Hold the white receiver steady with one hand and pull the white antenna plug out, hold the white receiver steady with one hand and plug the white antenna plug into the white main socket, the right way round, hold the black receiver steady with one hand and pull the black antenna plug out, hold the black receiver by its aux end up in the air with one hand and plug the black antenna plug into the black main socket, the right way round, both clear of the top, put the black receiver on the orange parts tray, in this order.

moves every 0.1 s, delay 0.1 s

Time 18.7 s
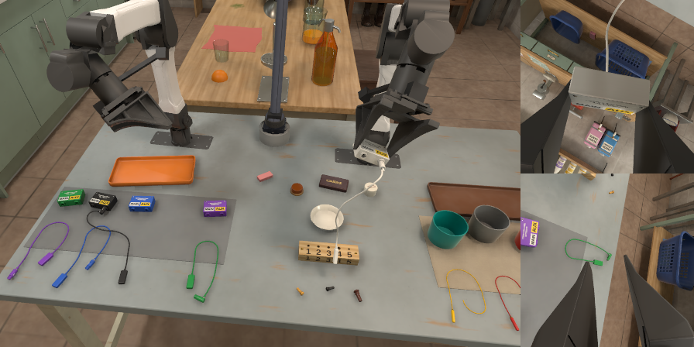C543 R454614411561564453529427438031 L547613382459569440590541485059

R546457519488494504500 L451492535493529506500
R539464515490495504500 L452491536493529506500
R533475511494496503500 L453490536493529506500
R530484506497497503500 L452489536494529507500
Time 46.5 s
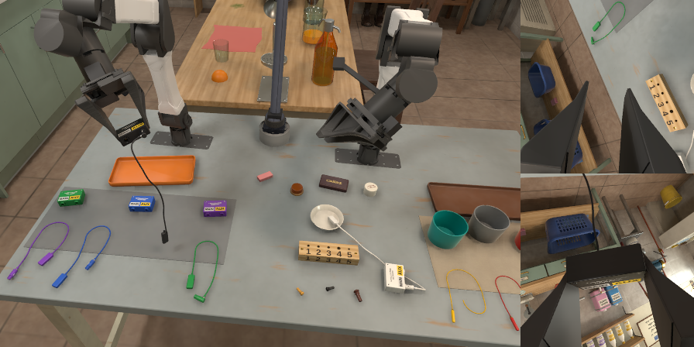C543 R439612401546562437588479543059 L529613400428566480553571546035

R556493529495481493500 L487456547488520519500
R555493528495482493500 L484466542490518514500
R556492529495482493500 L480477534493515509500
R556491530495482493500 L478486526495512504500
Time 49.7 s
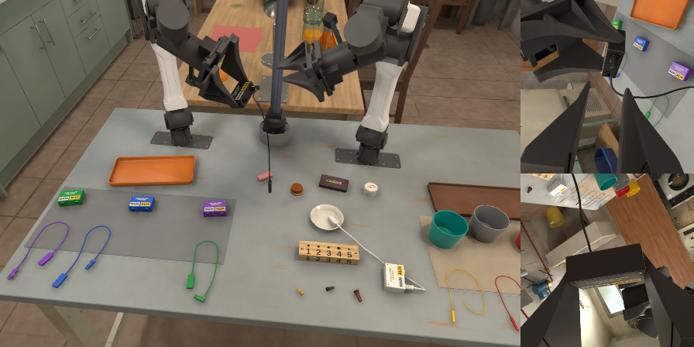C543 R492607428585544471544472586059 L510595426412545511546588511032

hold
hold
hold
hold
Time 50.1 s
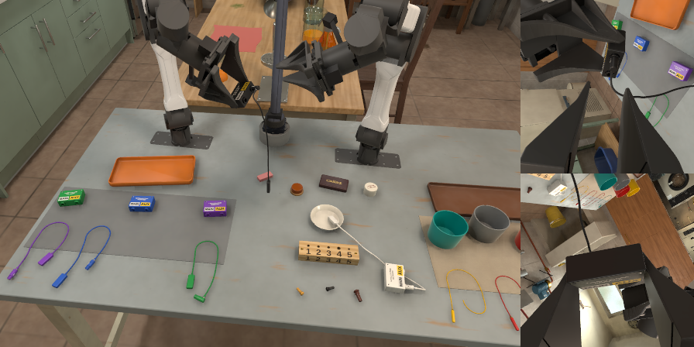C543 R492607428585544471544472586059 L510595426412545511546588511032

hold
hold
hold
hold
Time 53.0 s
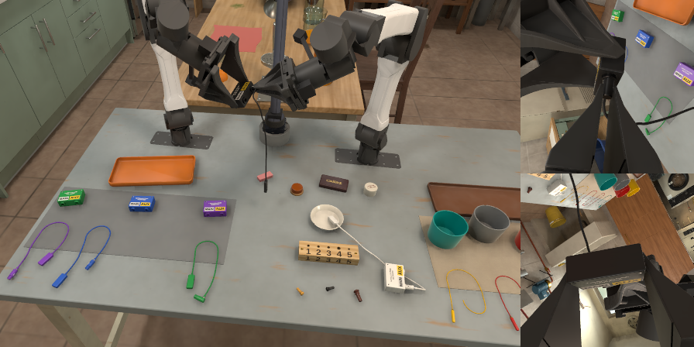C543 R492607428585544471544472586059 L497604427412547503547587513009

hold
R499500506502499500500 L499503495500498499500
R496505510505499502500 L501501491498497500500
R493510515509499504500 L502499488497496500500
R491515520512500505500 L505496485496494501500
R488519525514500506500 L507494481494493501500
R486523529517500508500 L509492477493492501500
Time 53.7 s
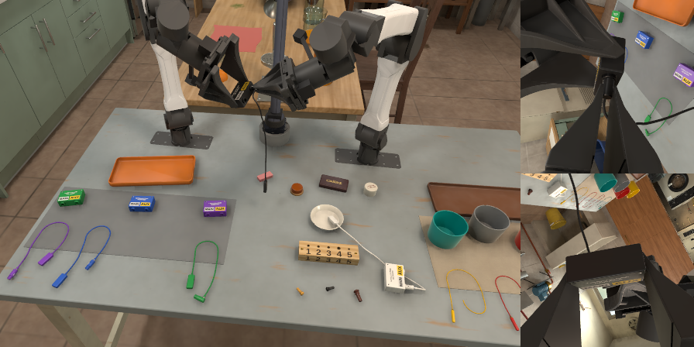C543 R491608428585545471544471585059 L497605426412547503547587513009

R485525531518500508500 L511490475492491501500
R485524530518501508500 L513488473
R487522528516501507500 L514487472
R493514521510499504500 L511488480493494502500
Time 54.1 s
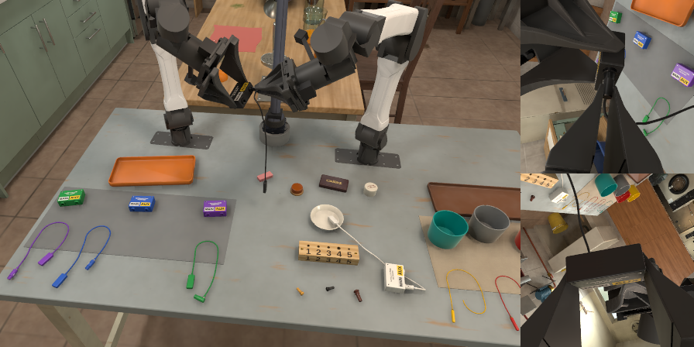C543 R490610431583548473546468583059 L499605424412547501547587514009

R500499504500499500500 L505495497497500501500
R505489494493499497500 L503499504500503500500
R508482489490499495500 L501500507502504500500
R509479488489498494500 L500501508503504500500
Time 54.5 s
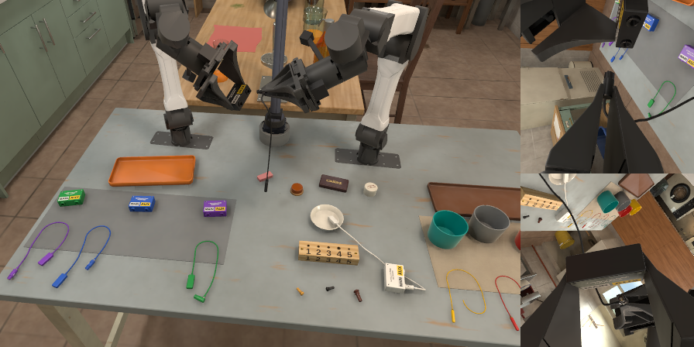C543 R489612433582551476546465582059 L501603421412547497546588513009

R508481490490498494500 L499501506503504500500
R507486493493498495500 L499502504
R505490496495499497500 L498502502502502500500
hold
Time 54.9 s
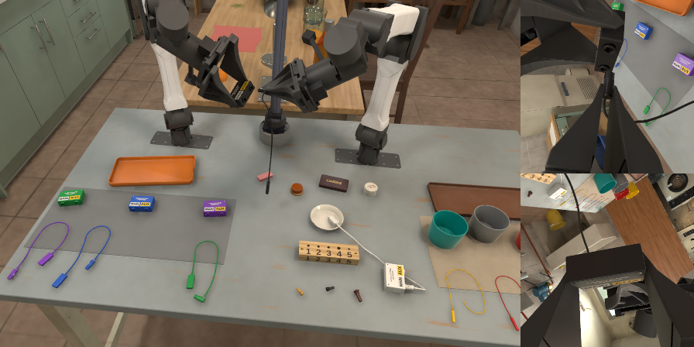C543 R491608429585544471543472585059 L501604423412547502547587514009

hold
L499500502
hold
hold
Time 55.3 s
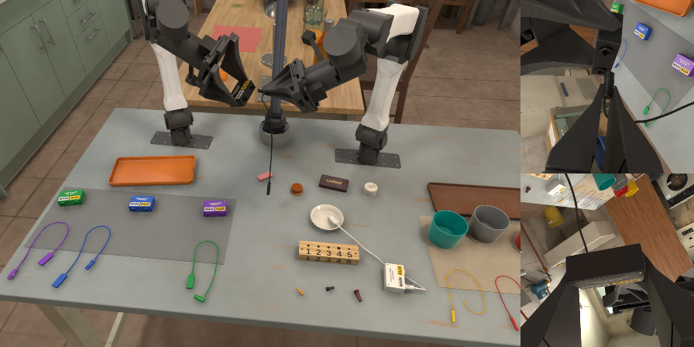C543 R492607429585543471543472586059 L501604423412547502547587514009

hold
hold
L502500501
L505499499
L511497498500501500500
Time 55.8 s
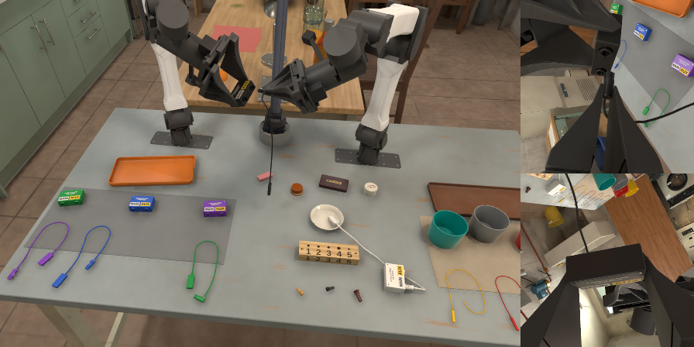C543 R492607429585543471543472586059 L502604423412547503547587514009

L518494493499499500500
R502496499 L525492489498497500500
R502499498498499500500 L530490487496495500500
R504507496498498501500 L535487485493492499500
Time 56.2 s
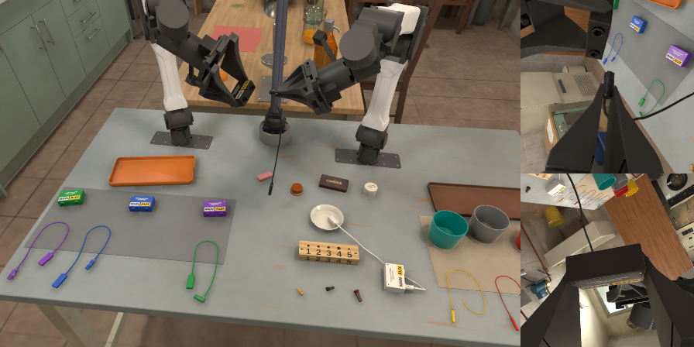C543 R492607429585543471543472586059 L509603420413549500548586514009

R506518492498497503500 L538483485491489497500
R509532486498496507500 L540479485488486495500
R511543482497496510500 L542479484486482493500
R512550480496495511500 L543480483485481492500
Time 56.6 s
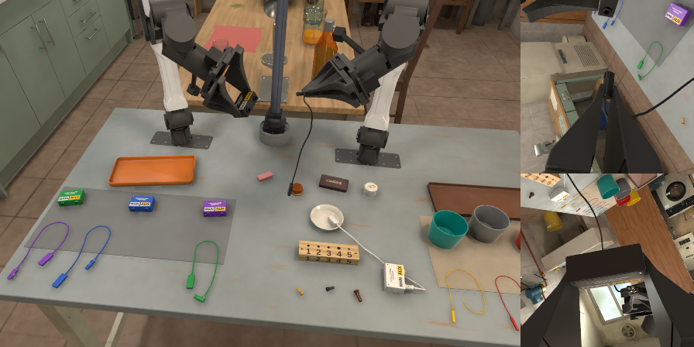C543 R494615425584548474541477588059 L523598412417552480551585513009

R513554481496495511500 L542481482486481492500
R512556480496494511500 L537484484488483493500
R512559480496494512500 L532487487489485494500
R512559479496494512500 L523490492492489495500
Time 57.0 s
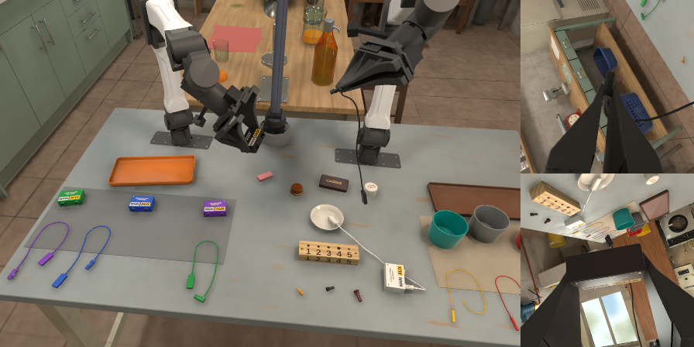C543 R498636418577559477537487592059 L538593405431554452556582512009

R512557481496495512500 L515491495494493497500
R512556482496495511500 L508493498496497498500
R512556484497495510500
R511556487498495509500
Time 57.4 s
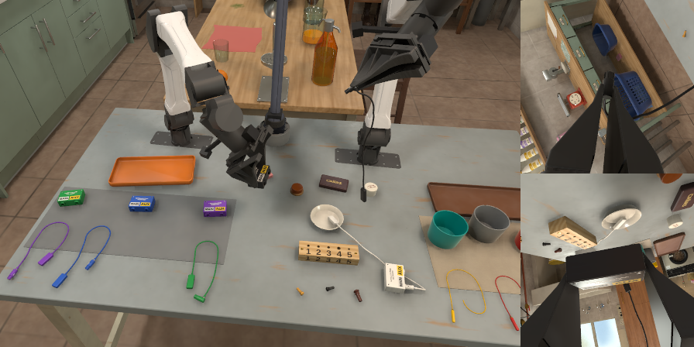C543 R502657411569569478532497595059 L543591402437554444558581512009

R510554491498496508500
R508548494498497507500
R506542495498497505500
R504534496499498504500
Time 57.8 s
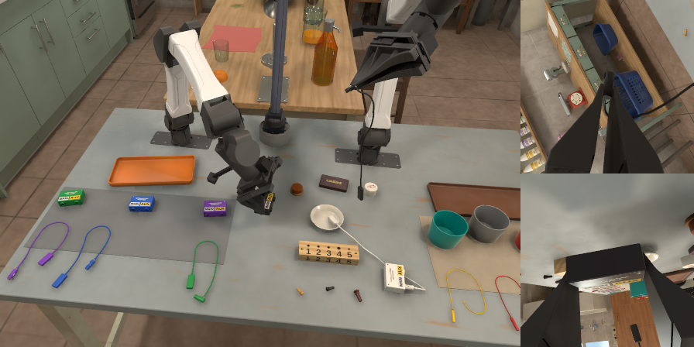C543 R506676407563575480528502596059 L543590403437553444558581512009

R502528497
R501522499
R500518500
R500514500
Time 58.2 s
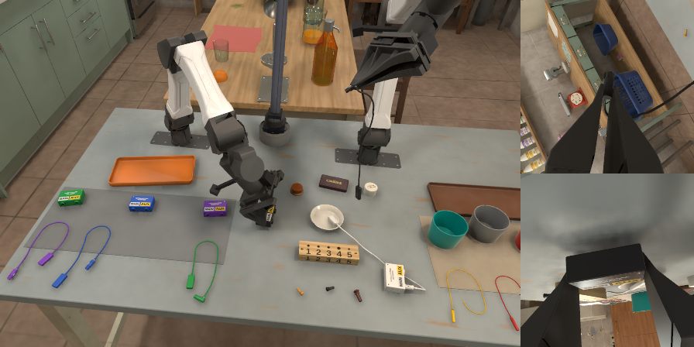C543 R506684406562576480527503596059 L543590403437553444558581512009

R500511500
hold
hold
hold
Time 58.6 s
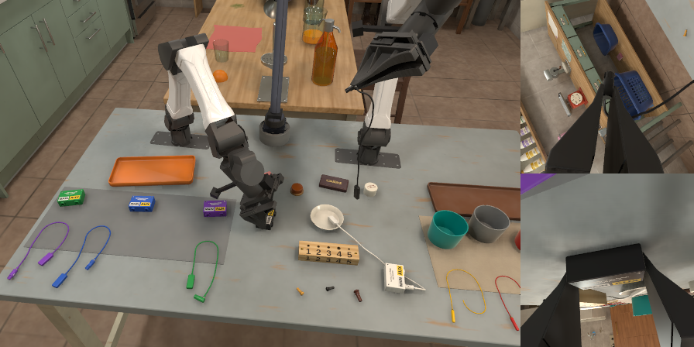C543 R506687406562576480527503596059 L543590403437553444558581512009

R500505500
hold
hold
hold
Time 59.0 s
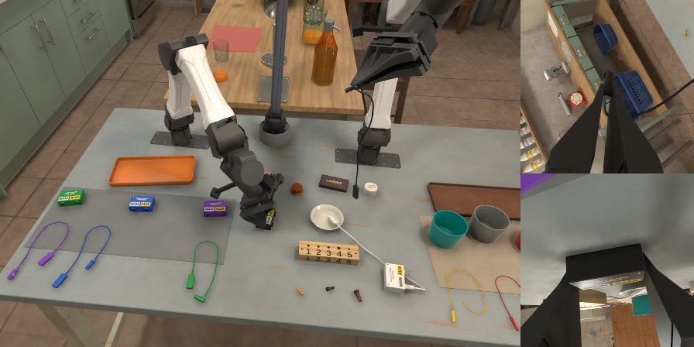C543 R506687406562576480527503596059 L543590403437553444558581512009

hold
R499504500
R499503500500499501512
R500502501
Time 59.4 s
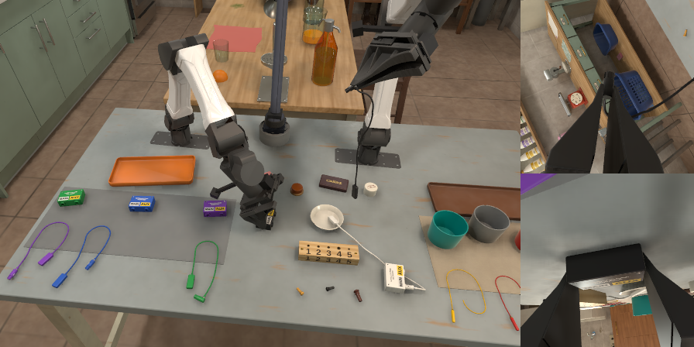C543 R506687406562576480527503596059 L543590403437553444558581512009

R499501501500500500512
R498500500
R498498500
R496491501
R493483501
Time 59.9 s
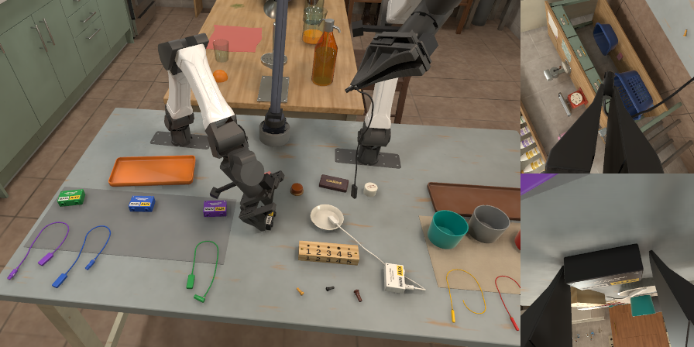C543 R506687406562576480527503596075 L543590403437553444558581512009

R492475502499504500500
R494470502499510499500
R499473503498521498500
R502483506499531498496
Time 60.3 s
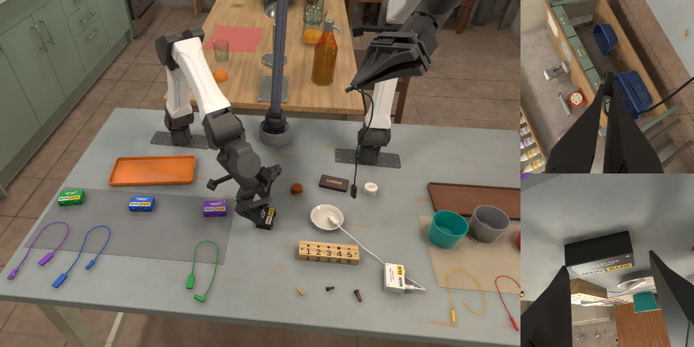C543 R503680408560577478532502595075 L543590403437553444558581512009

R504493512501538498500
R505498513501541498500
R506498512500543497500
R507497511500543497496
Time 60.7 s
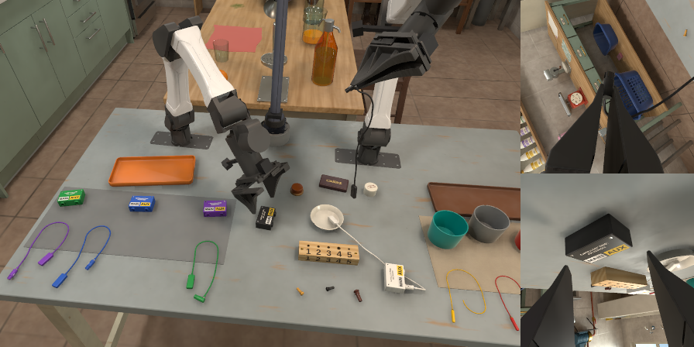C543 R505677411544577454572501570071 L543590403437553444558581512009

R507496510500542496500
R507496511500542497500
R508497510499541497500
R507499510500538498500
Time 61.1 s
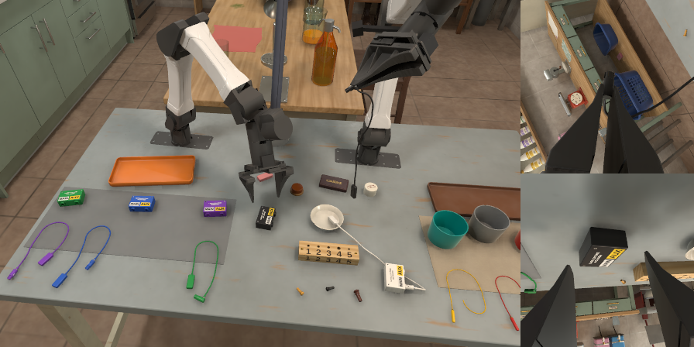C543 R507677416514577437598497518067 L543590403437553444558581512009

R505500508500529499500
R504499504500520500497
R502499501499510500497
R502500500
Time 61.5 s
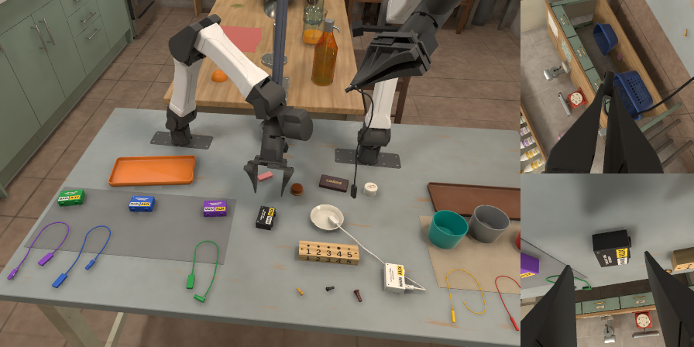C543 R508676419490577437597495477064 L543590403437553444558581512009

hold
hold
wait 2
R501503497
R501505494
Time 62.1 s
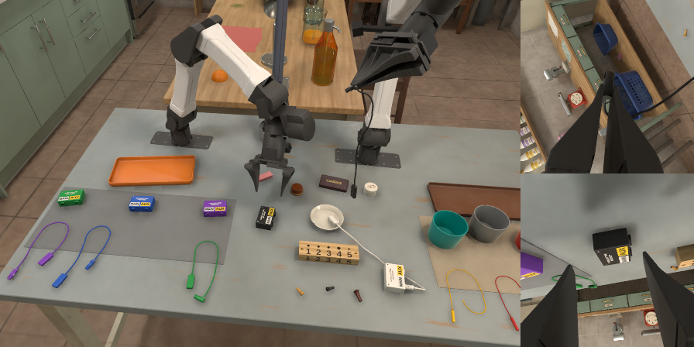C543 R509676419488577437596494474064 L543590403437553444558581512009

R501508490
R500511486499501500500
R499514483
R498516483
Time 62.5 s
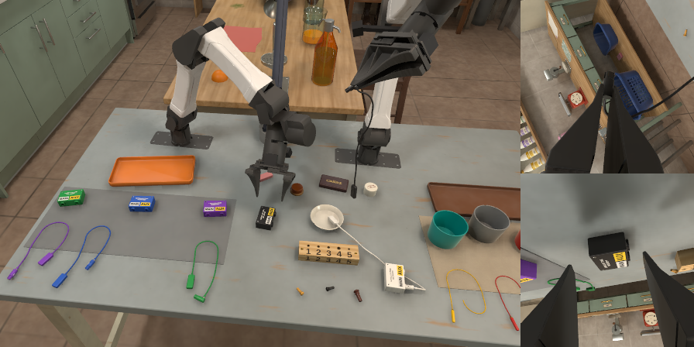C543 R509679416488576437596494474064 L543590403437553444558581512009

R497519486
R496520489
R495519493
R495515496
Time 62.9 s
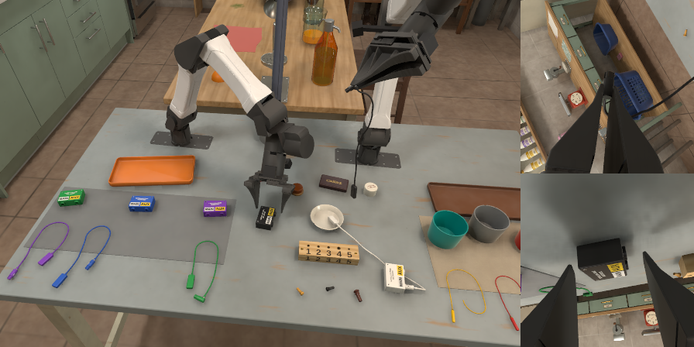C543 R508684410488576436596493473064 L543590403437553444558581512009

R497511498
hold
hold
R498506501502499501460
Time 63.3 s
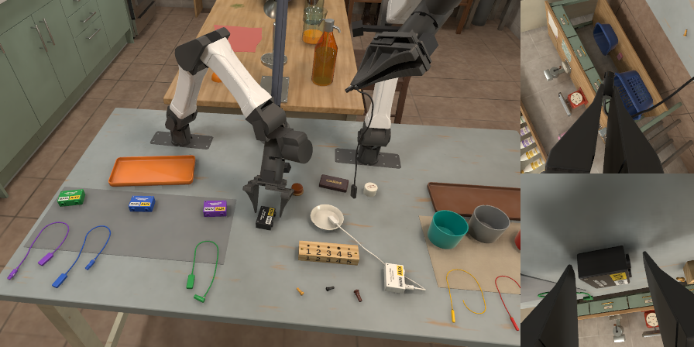C543 R507685409488576436596493473064 L543590403437553444558581512009

R498506501502499501460
R499506501501500501460
R499506501501500501490
R498505500501500501490
R499505501501500501490
R499506501
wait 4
R499501500
R499496500501500500500
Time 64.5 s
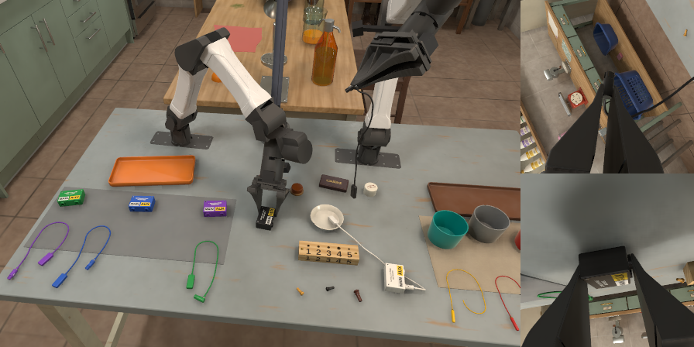C543 R507686409488576436596493474042 L543590403437553444558581512009

R501484500501500499500
R504470499500499496500
R506453497499498492500
R508439496498497489500
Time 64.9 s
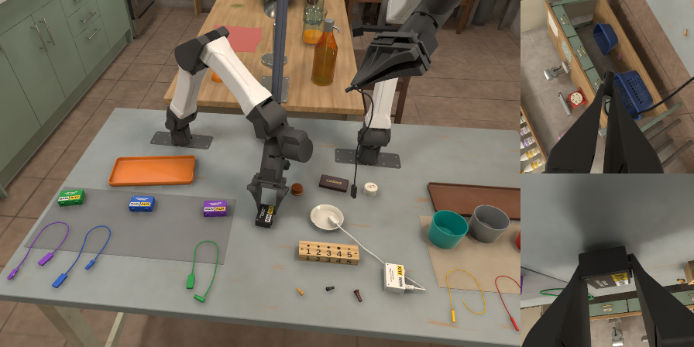C543 R507683410488577438596495474042 L543590403437553444558581512009

R511431496498496486500
R512430499498495484500
R509432503499494483500 L500499500
R507433505499493482500 L497499500
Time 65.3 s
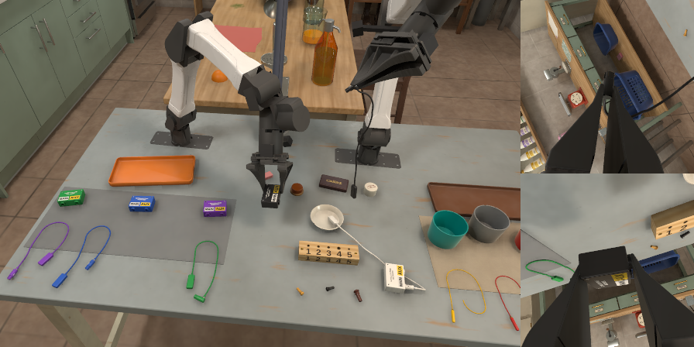C543 R511661409503577437596480479042 L543590403437553444558581512009

R506432505499493481500 L491501501501500499500
R507431506499493481500 L484503503502501498500
R508430506499493481500 L479506503503501497500
R508431506499493480500 L477509501503501497500
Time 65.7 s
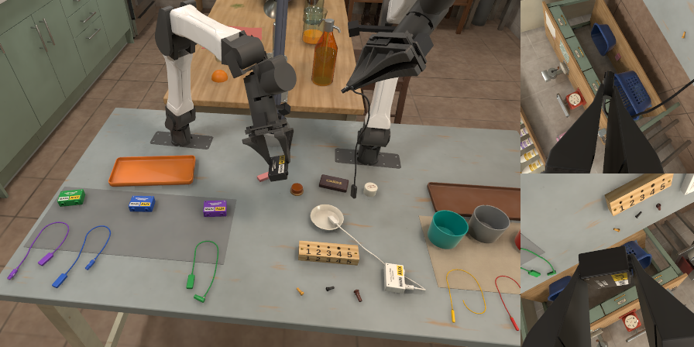C543 R514639411525575439590459487042 L540591403437555445559580512009

R508433506499493480500 L477511498503502497500
R507436507499493481500 L478513498503502498500
R505444506499494484500 L482513498503501498500
R504454505499495487500 L485513499502500498500
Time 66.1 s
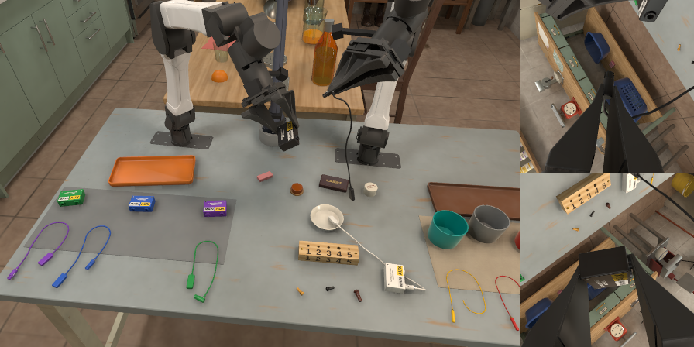C543 R517616413548566442579439495042 L531595404438560449562577514009

R503469503500497491500 L489510498
R503483501 L492508498
R502494499501500498500 L495504499500500500500
L497501501
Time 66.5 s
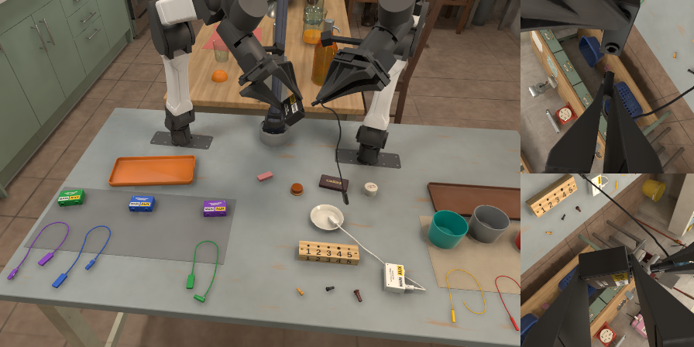C543 R518603415558559444571429500042 L527599404439562451564575516009

L498499501
hold
hold
hold
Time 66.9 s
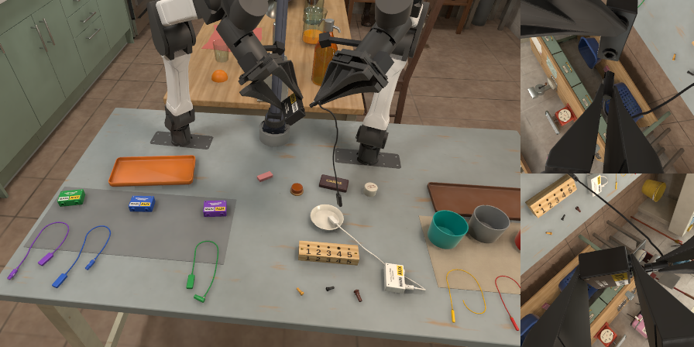C543 R518603415558559444571429499042 L527600404439563451564575516009

hold
hold
hold
hold
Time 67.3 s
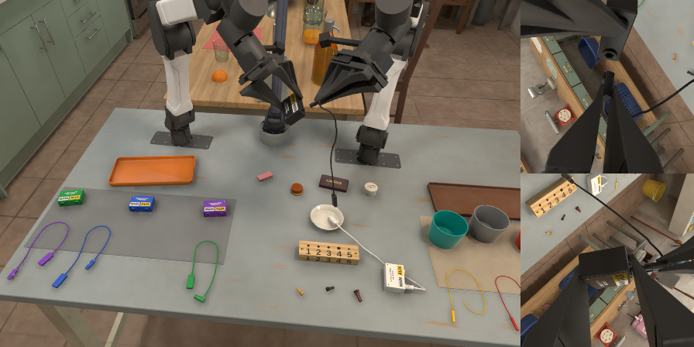C543 R518603415558559444571429499042 L527600404439563452564575516009

hold
hold
hold
hold
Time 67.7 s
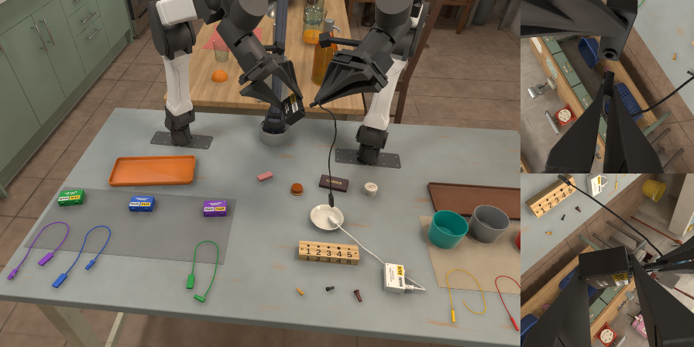C543 R518603415558559444571429499042 L527600404439563452564575516009

hold
hold
hold
hold
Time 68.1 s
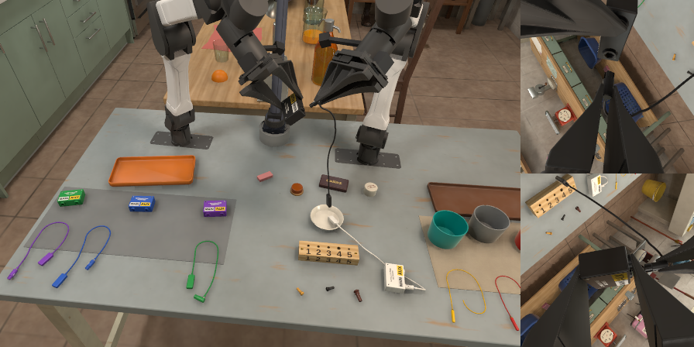C543 R518603415558559444571429499042 L527600404439563452564575516009

hold
hold
hold
hold
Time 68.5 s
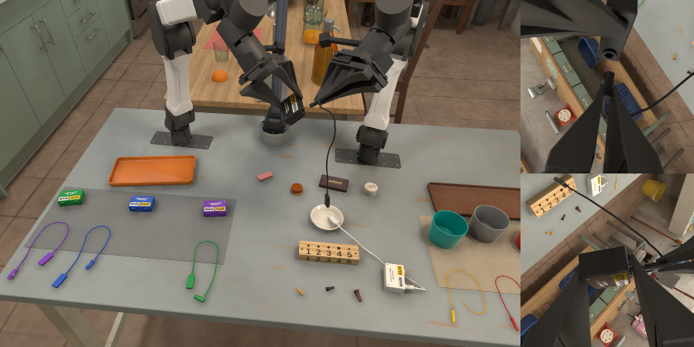C543 R518603415558559444571429499042 L527600404439563452564575516009

hold
hold
hold
hold
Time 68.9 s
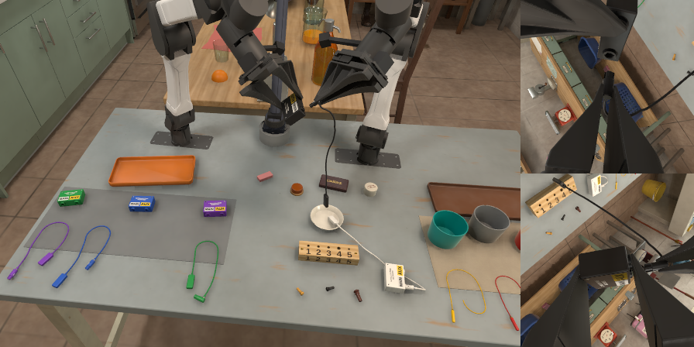C543 R518603415558559444571429499042 L527600404439563452564575516009

hold
hold
hold
hold
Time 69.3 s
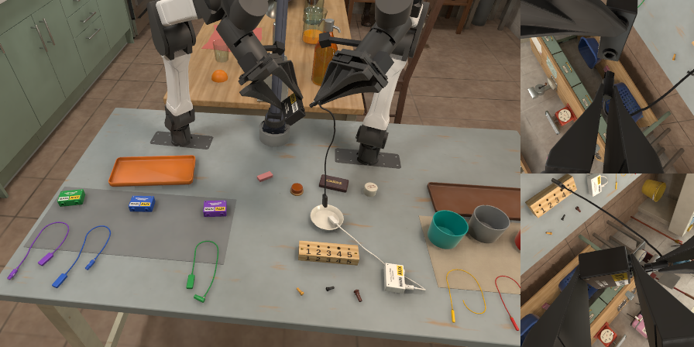C543 R518603415558559444571429499042 L527600404439563452564575516009

hold
hold
hold
hold
L498499500
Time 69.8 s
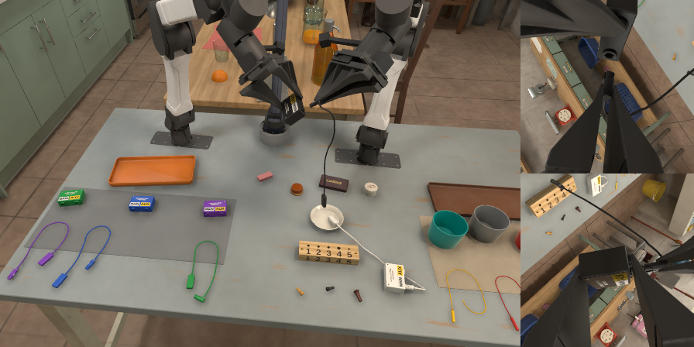C543 R518603415558559444571429499042 L527600404439563452564575516009

L496500501
L495501503
L495501503498500501500
L495500503
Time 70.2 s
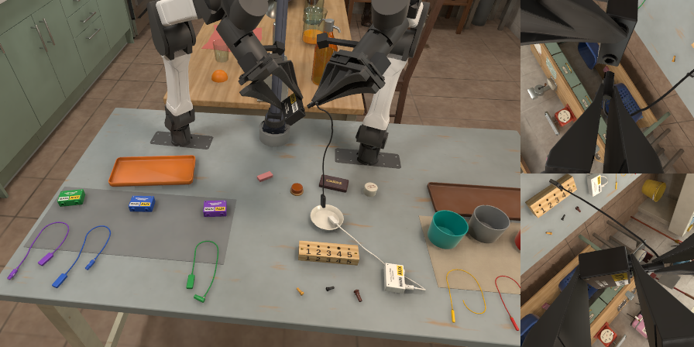C543 R518603415558559444571429499042 L525600405439563452564575516009

L496500502
L496501501
L496501501
L496501501
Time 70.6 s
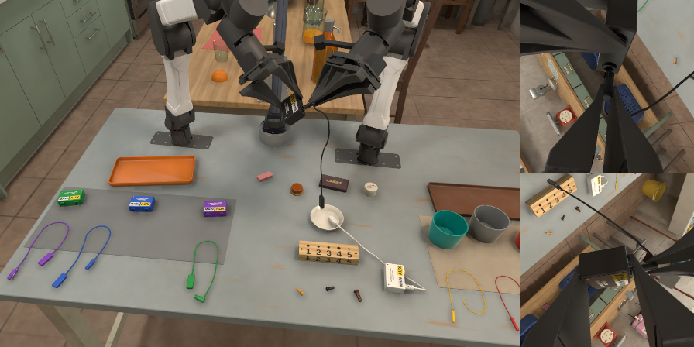C543 R518603415558559444571429499042 L524601405439562451564575515009

L497500501
hold
L498500500
R503497498 L498501501
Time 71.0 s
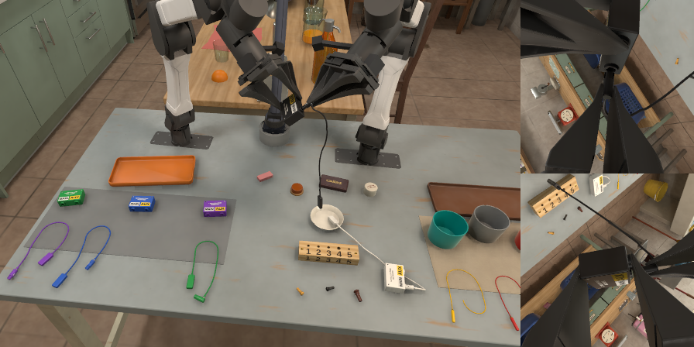C543 R518604415558560445571430499042 L523602405439562450564575515009

hold
hold
hold
hold
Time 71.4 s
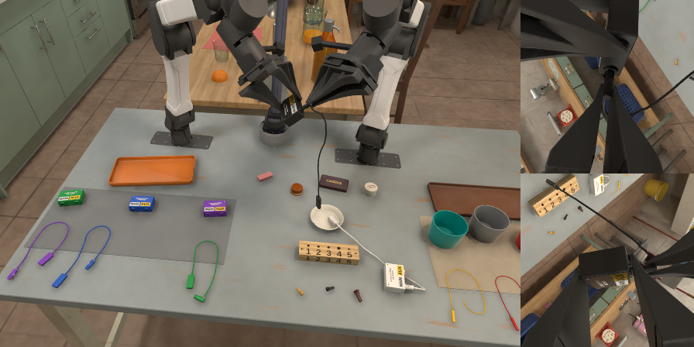C543 R518604415558560444571430499042 L523602406439562451564575515009

hold
hold
hold
hold
